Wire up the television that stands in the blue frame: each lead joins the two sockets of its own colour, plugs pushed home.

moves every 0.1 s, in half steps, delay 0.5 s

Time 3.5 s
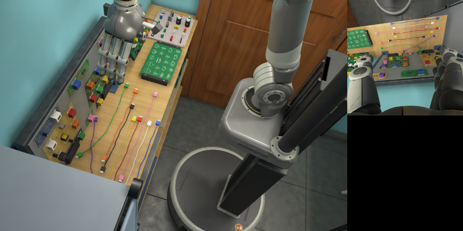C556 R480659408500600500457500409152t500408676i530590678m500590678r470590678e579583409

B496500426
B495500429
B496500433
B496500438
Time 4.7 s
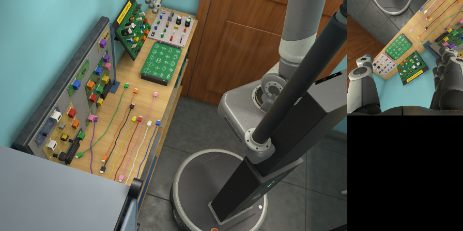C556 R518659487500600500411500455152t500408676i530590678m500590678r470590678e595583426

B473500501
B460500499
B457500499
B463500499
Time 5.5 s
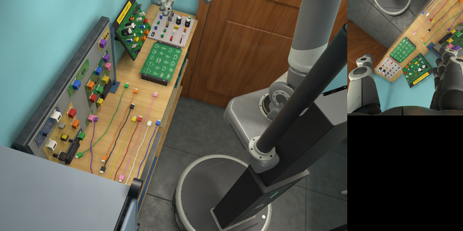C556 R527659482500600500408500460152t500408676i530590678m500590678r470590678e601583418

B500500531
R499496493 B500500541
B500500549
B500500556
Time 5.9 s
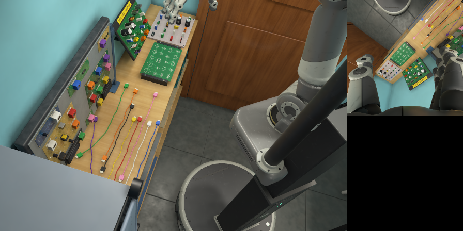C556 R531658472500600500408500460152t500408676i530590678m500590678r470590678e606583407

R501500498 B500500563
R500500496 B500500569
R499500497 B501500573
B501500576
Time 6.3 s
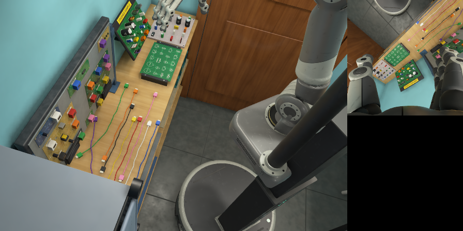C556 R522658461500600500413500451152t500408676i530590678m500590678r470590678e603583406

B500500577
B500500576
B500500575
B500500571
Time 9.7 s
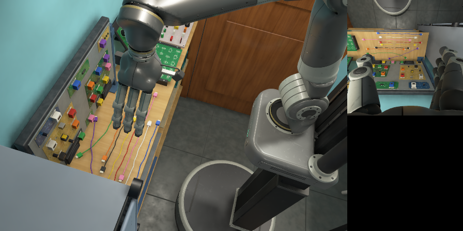C556 R493659366500600500469500405152t500408676i530590678m500590678r470590678e588566380

R500498500e494478500
Re496484499
hold
hold
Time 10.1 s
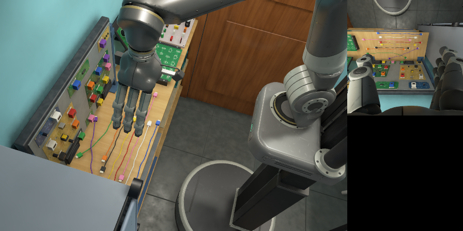C556 R493659366500600500469500405152t500408676i530590678m500590678r470590678e586558380

hold
hold
R501498502
Ri500506497r500506497
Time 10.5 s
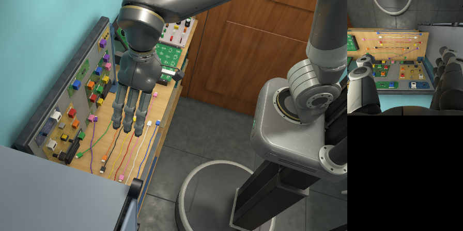C556 R493659366500600500469500405152t500408676i530590678m500590678r470590678e584553380

Ri500517492r500517492
Ri500522488r500522488
Ri500522487r500522487
Ri500518488r500518488
Ri500514489r500514489
hold
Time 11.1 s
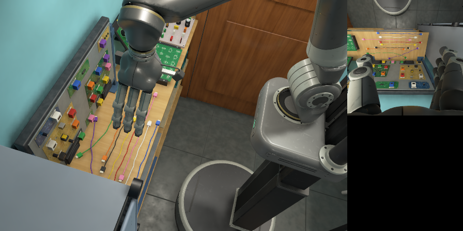C556 R493659366500600500469500405152t500408676i530591678m500590678r470591678e584553380

hold
R500500500500514500500t500504500m500496500
R500500500500532500500t500512500m500488500
R501502502498544501500
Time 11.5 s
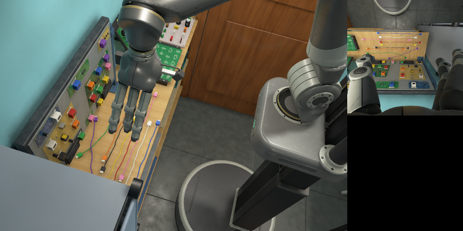C556 R493659367500600500469500405152t500407676i530616664m500590678r470616664e584553380

R503506503498552501500t500510499m500490499
R504508505501558502500t500508499m500490499
R502510506501560502500t500507500m500489500
R505514507501560502500t500507500m500488500
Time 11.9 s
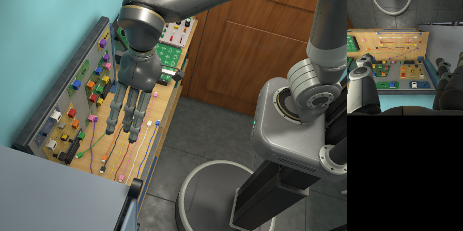C556 R493659366500600500468500405152t500407676i530624657m500590678r470624657e584553380

R506518511501560502500t500507500m500487500
R504520511501558504500t500507500m500488500
R504522511501556504500t500508500m500488500
R507526514503558503500t500508500m500488500
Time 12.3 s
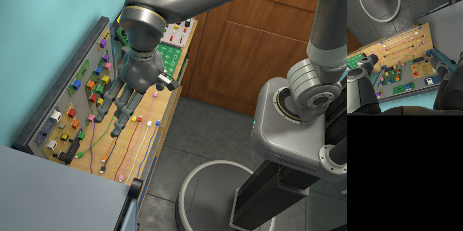C556 R494660367500600499436499423133t500420676i530625657m500576678r470625657e585553379

R506528517504558505500t500509500m500488497
R506530517504556505500t500509499m500488491
R505532519504556505500t500510499m500487485
R503536520504556505500t500510500m500488486
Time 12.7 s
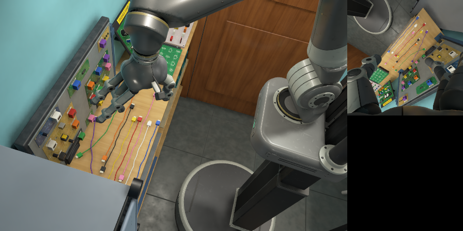C556 R494664369498600501406498466107t500429676i530625657m500560678r470625657e585553378

R502538523504556505500t500510500m500489490
R503542525506556504500t500511496m500490496
R503546526506556504500t500512490m500491498
R502548529506558504500t500512486m500495500
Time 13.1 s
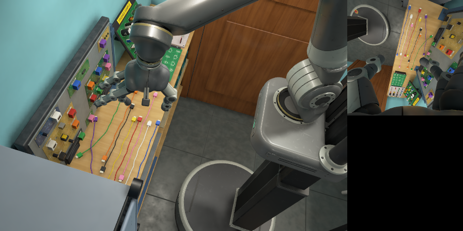C556 R496670373496600505401495510083t500438676i530625657m500544675r470625657e584553378

R500550530504560505500t500513485m500496500
R499552532505560507500t500511490
R498554535507560506500t500508495e456518478
R496556536504560505500t500506499e451522477
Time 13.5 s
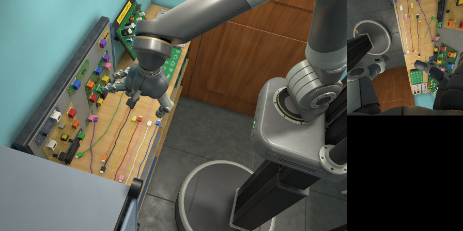C556 R496679378496599510415491552057t500449675i530625657m500530660r470625657e580555376

R494558536504560505500t500505501
R495558538504560505500t500503501
R495558538502560506500t500505499i500498502m500495498r500498502
R493560539502560506500t500503500i500500501m500499500r500500501
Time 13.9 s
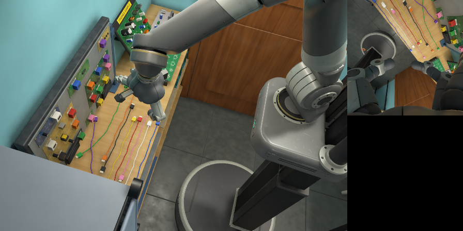C556 R496691385499599515448486584035t500466659i530625657m500524660r470625657e573558373

R491560539502560506500t500504498i500498502m500493497r500498502
R491560539502558506500t500501501i500500499m500502501r500500499
R491562539500558506500
R489562540500560506500t500500501i500504496r500504496
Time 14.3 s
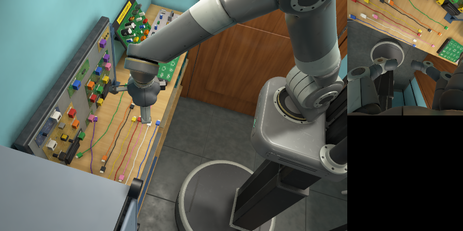C556 R495704393504598518492482598028t500472658i530625657m500523660r470625657e561565368

R487564541499560504500i500503497r500503497
R485564540499560504500i500503497r500503497
R485564542499560504500i500503497r500503497
R487564541498558505500i500503497r500503497
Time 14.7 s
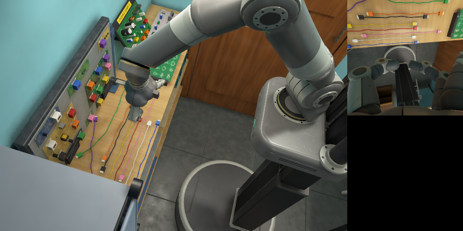C556 R494717402509598516539482590020t500475657i530622659m500519658r470622659e549575367

R485566542498558505500i500503497r500503497
R485566540499560504500
R484566538499560504500i500503497r500503497
R483566536499560504500i500504497r500504497
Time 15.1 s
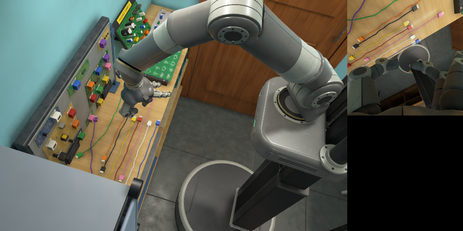C556 R491730410512599512572483567024t500475658i530620661m500522660r470620661e537588370

R485566535499558503500e475566537
R487564528499554503500
R490562521499546503500i500505496r500505496
R494552513499532503500i500505496r500505496
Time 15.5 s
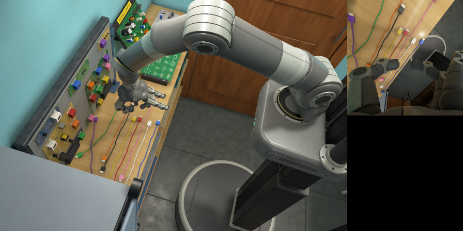C556 R487747420513599504597486521024t500475658i530617663m500522660r470617663e527603376

R496538508501518502500i500504496r500504496
R499520504501508502500
Ri500503497r500503497
Ri500503497r500503497
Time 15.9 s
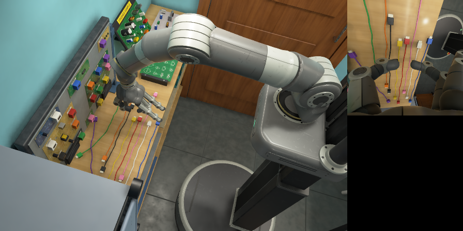C556 R484762427513599498596487476024t500475658i530620662m500523660r470620662e521618383

hold
R499500498
R500510500
R501524502i500503497r500503497
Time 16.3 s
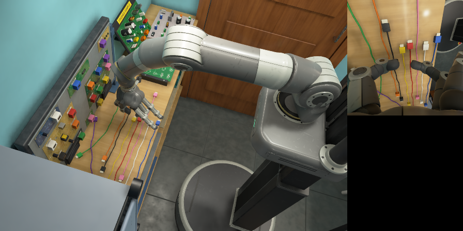C556 R483771429511599495591488460024t500475658i530622659m500523660r470622659e519627386

R503534503
R503540501
R500536500i500503497r500503497
R503528501
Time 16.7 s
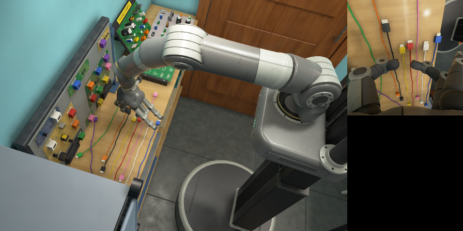C556 R483771429511599495591488460024t500475658i530621660m500523660r470621660e519626386

R503514501i500503497r500503497
Ri500503497r500503497
Ri500506494r500503497
Rr500503497
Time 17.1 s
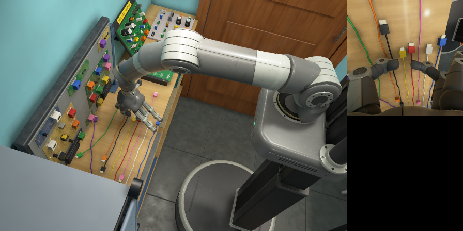C556 R483776429511599495591488460024t500475658i530620661m500523660r470620661e518632387

hold
R500502500r500505496
R500506500r500506495
R500508500
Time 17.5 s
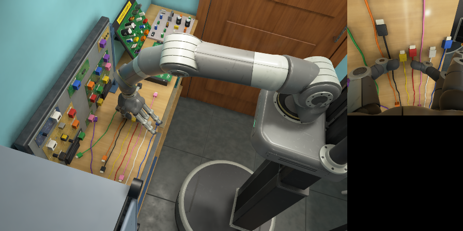C556 R484782429511599495591488460024t500475658i530618663m500523660r470618663e518635388

R500508500r500505496
R500508500r500505496
R501508502r500505496
R501508502r500503497
R500510500
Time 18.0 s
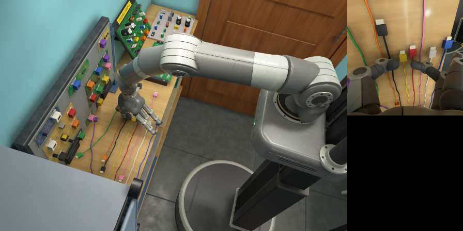C556 R484782429511599495591488460024t500475658i530619662m500523660r470617664e518636388

R499510498
R499508498
R502510499
R500500500
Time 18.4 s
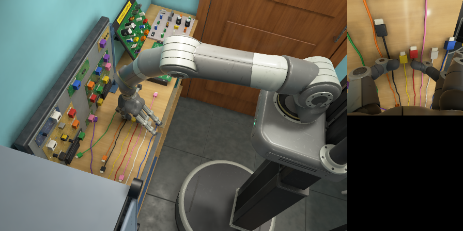C556 R484784429511599495591488460024t500475658i530619662m500523660r470622659e518637388

Rt500499501
hold
Rt500498501
hold
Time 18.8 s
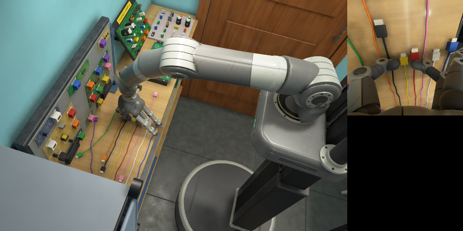C556 R483785429510599495591489460024t500476658i530619662m500523660r470624657e518639389

hold
hold
R501500497t500504500m500495500
Rt500505500
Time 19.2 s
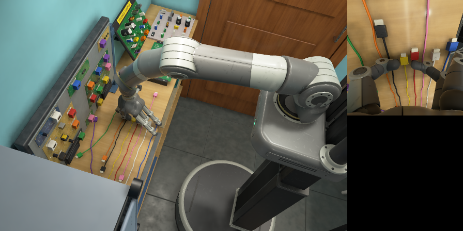C556 R483785430510599495591489460024t500476658i530619662m500523660r470624657e518638389

R499502498499500498500m500495500
Rt500504500m500495500
Rt500503500m500495500
Rt500499500m500499500
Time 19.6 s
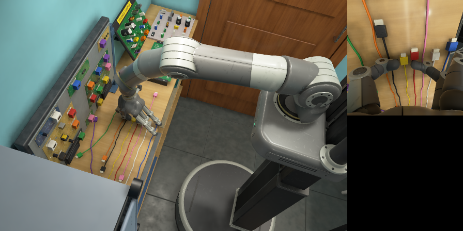C556 R484785429510599495591489460024t500475658i530619662m500523660r470624657e518638389

R502502499t500501499i500505496m500496498r500498501
Rt500504498i500501499m500493497r500493506
R500500500t500505498i500496503m500491496r500493506
R500496500i500492506r500492506
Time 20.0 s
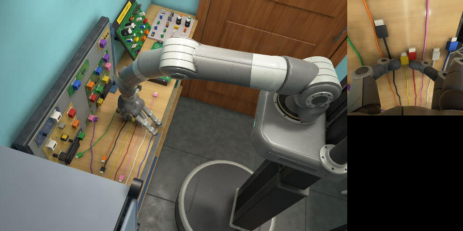C556 R483785429511599495591488460016t500479658i530619662m500518660r470624657e518639388

R502488499t500505498i500493505r500492506
R500478500i500497502r500492506
R500472500i500499500r500492505
R502470499499502498500t500505498m500493497r500492505
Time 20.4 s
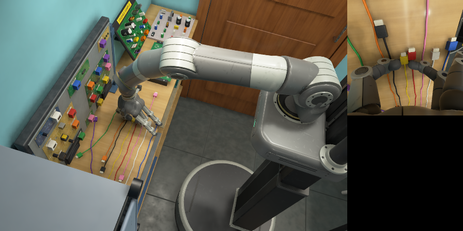C556 R483785429511599495591488460014t500479658i530620661m500516660r470622659e518639388

R500474500m500493497r500492505
R500486500i500504497r500492505
Rt500506497i500505497r500492504
hold
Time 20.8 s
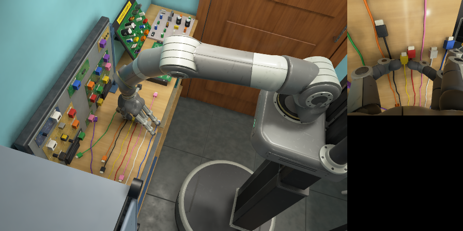C556 R484783429511599495591488460012t500479658i530608670m500515660r470614666e518636388

Rr500496502
R501500502t500505497m500492496r500496502
R505502513501500502500
R511506526502500506500
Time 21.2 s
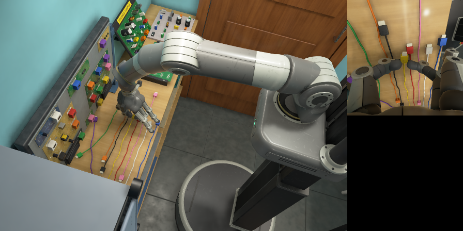C556 R484777429512599495590487459010t500480658i530602674m500514660r470603672e518632387

R517508536503500508500
R519508540503500508500
R516512537503500508500
R513514529503500508500
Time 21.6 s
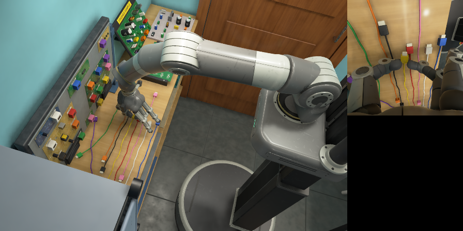C556 R484777429512599495590487459010t500480658i530607671m500514660r470597676e518632387

R508516516
R502518506
R501516502
R500512500
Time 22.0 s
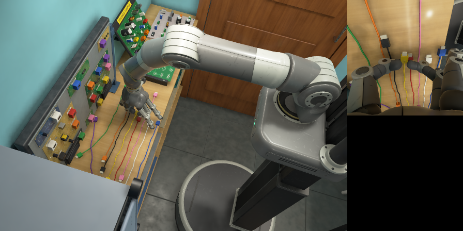C556 R487779436507600497591492459010t500480658i530608671m500514660r470595677e519631392

R500508500
hold
hold
R500500500500500500500
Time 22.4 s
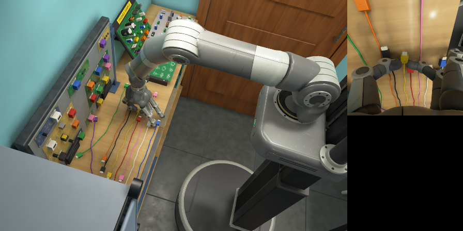C556 R489782441504600498591496459010t500480658i530608671m500514660r470594677e519633397

hold
hold
hold
hold
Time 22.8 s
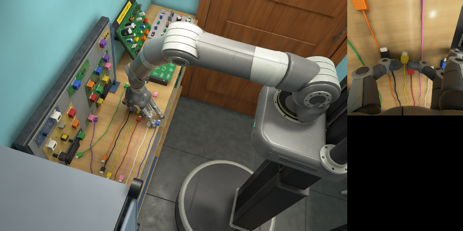C556 R488784441504600497591495459010t500481658i530608671m500514660r470596676e519634397

Rt500503498m500494497r500499500
Rt500501499m500498499r500499500
Rt500499500m500501500r500500501
Rt500497500m500503500r500500501
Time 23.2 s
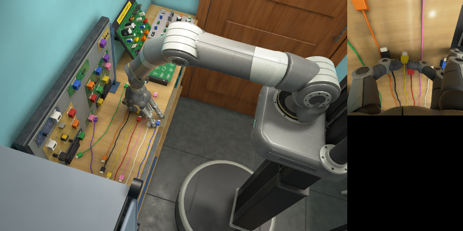C556 R488784441505600497591495459010t500481658i530608671m500514660r470595676e519634397

Rt500496500m500504500
Rt500495500i500501499m500506500r500502499
Rt500496500i500508494m500507500r500516490
Ri500511492m500505500r500518489
Ri500511492r500520487
Ri500507495r500516488
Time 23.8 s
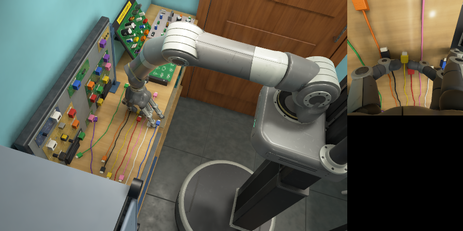C556 R488784441505600497591495459012t500480658i530608671m500515660r470596676e519634397

Ri500509492r500511491
R500494500i500505495
R502486499503500501500i500507494r500503497
R502478499
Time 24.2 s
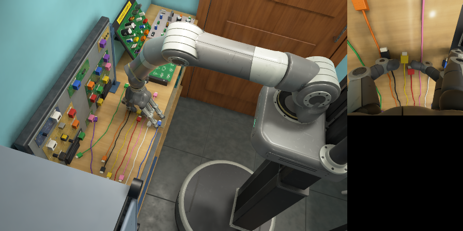C556 R488784441504600497591495459024t500475658i530613667m500522660r470610668e519634397

R500474500r500501499
R498478501
R498484501
R500492500
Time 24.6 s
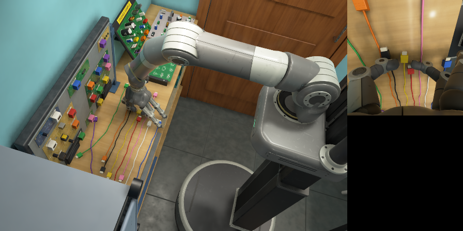C556 R489783441504600498591495459025t500474658i530621660m500523660r470623658e519633397

hold
hold
hold
R500512500500498500500
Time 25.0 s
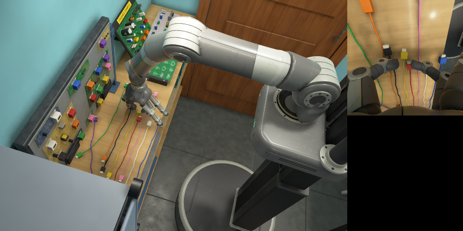C556 R488778441504600498591496459025t500474658i530625657m500523660r470624657e520629396

R500526500500496500500
R500532500500496500500
R500530500
R502526499
R500520500
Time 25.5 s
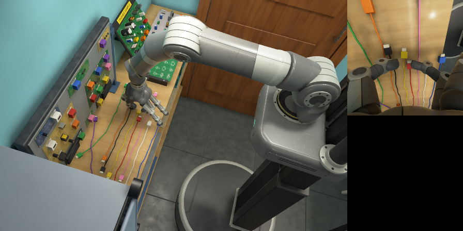C556 R488778441504600498591496459025t500474658i530625657m500523660r470624657e520628395

hold
R502506499
hold
Rt500500501
